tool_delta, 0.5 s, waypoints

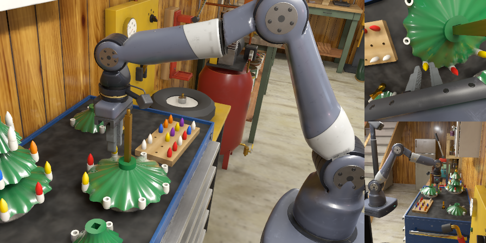R -122 447 720, 0 100 0, -25 0 -97, 21. Base. Camera 529, 4 46 89, 100 -9 0

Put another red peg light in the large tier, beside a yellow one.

R540454467500500477503 B500500500
